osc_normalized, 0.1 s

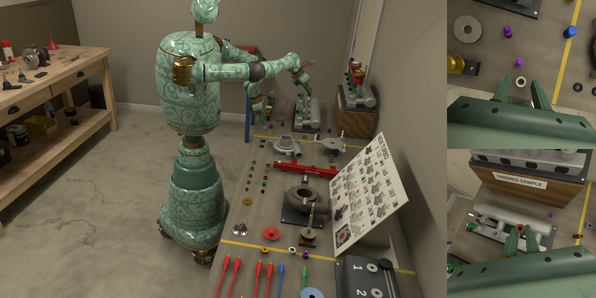R 601 192 204, 53 31 -79, 51 -86 1, 16. L 381 88 42, 37 1 -93, 3 -100 0, 40. Base. Camera 548 -1609 851, -20 84 -50, 97 23 0

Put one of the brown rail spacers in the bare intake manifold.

[0.004, 0.002, -0.052, 0.000, 0.000, 0.000, 1.00, 0.000, 0.000, 0.000, 0.000, 0.000, 0.000, 0.27, 0.000, 0.000, 0.000]
